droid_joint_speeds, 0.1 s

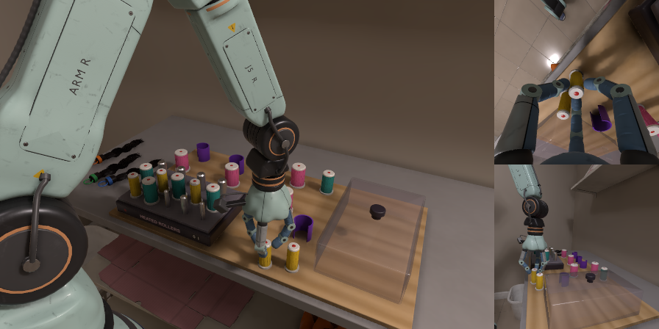R joints 34 20 130 11 25 -48, 285 -208 69, 0 0 -100, 100 7 0, 26, tips 0 -21 146, 19 11 146, -18 10 146. Torso joints 277. Base. Camera -234 -344 578, 81 27 -51, 32 -95 0

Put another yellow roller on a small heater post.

[0.00, 0.01, 0.00, 0.01, -0.01, -0.01, 0.85, 0.000, 0.000, 0.000, 0.000, 0.000, 0.000, 0.000, 0.000, 0.000, 0.000, 0.000, 0.000, 0.00]
